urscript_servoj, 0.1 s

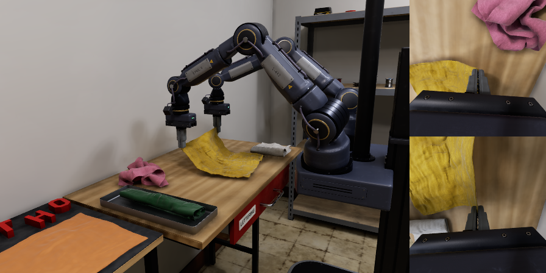R joints -24 55 -4 66 -17 68 -62, 568 -20 918, 0 0 -100, 100 2 0, 2. L joints -11 43 -22 75 -6 62 88, 565 263 918, 0 0 -100, 100 1 0, 2. Torso joints 488. Base. Camera -107 1166 1219, 52 -82 -24, -85 -53 -3
servoj([-0.4199, 0.9585, -0.0662, 1.1462, -0.2919, 1.1837, -1.0806]) # right
rq_move(250) # right
servoj([-0.1841, 0.7439, -0.3818, 1.3111, -0.1076, 1.0858, 1.5350]) # left
rq_move(251) # left
set_torso([0.488])
set_base([0.000, 0.000, 0.0000])

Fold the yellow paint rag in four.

servoj([-0.4227, 0.9496, -0.0661, 1.1560, -0.2922, 1.1836, -1.0786]) # right
rq_move(248) # right
servoj([-0.1933, 0.7287, -0.3850, 1.3300, -0.1108, 1.0834, 1.5403]) # left
rq_move(249) # left
set_base([0.000, 0.000, -0.0001])
